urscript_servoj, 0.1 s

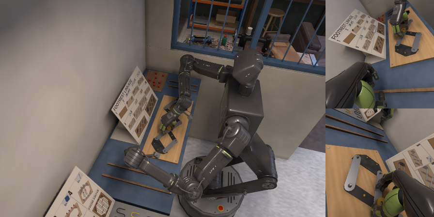R joints 88 22 -106 121 42 -63 76, 382 38 839, 0 -1 -100, 79 62 0, 38, tips 13 18 125, 24 71 125, 7 71 125, -10 40 66, -21 40 59. L joints 43 47 -11 85 -97 101 129, 489 340 920, 0 0 -100, -38 93 0, 18, tips 17 -24 106, 17 -70 108, 6 -43 74, -10 -40 66, -21 -39 60. Torso joints 366. Base. Camera 270 936 1950, 12 -69 -71, -98 -21 4
servoj([1.5306, 0.3867, -1.8533, 2.1155, 0.7373, -1.1022, 1.3200]) # right
rq_move(153) # right
set_thumb([0.013, 0.018, 0.125]) # right
set_index([0.024, 0.071, 0.125]) # right
set_middle([0.007, 0.071, 0.125]) # right
set_ring([-0.010, 0.040, 0.066]) # right
set_little([-0.021, 0.040, 0.059]) # right
servoj([0.7535, 0.8131, -0.1999, 1.4790, -1.6913, 1.7552, 2.2531]) # left
rq_move(208) # left
set_thumb([0.017, -0.024, 0.106]) # left
set_index([0.017, -0.070, 0.108]) # left
set_middle([0.006, -0.043, 0.074]) # left
set_ring([-0.010, -0.040, 0.066]) # left
set_little([-0.021, -0.039, 0.060]) # left
set_torso([0.366])
set_base([0.000, 0.000, 0.0000])

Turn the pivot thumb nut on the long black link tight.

servoj([1.5528, 0.3701, -1.8714, 2.0445, 0.7993, -0.9679, 1.1805]) # right
rq_move(163) # right
set_thumb([0.016, 0.021, 0.124]) # right
set_index([0.024, 0.072, 0.125]) # right
set_ring([-0.010, 0.040, 0.065]) # right
set_little([-0.022, 0.040, 0.058]) # right
servoj([0.7501, 0.8119, -0.2006, 1.4801, -1.6931, 1.7521, 2.2522]) # left
set_thumb([0.016, -0.023, 0.106]) # left
set_index([0.017, -0.071, 0.108]) # left
set_ring([-0.010, -0.040, 0.065]) # left
set_torso([0.368])
set_base([0.000, 0.000, 0.0002])
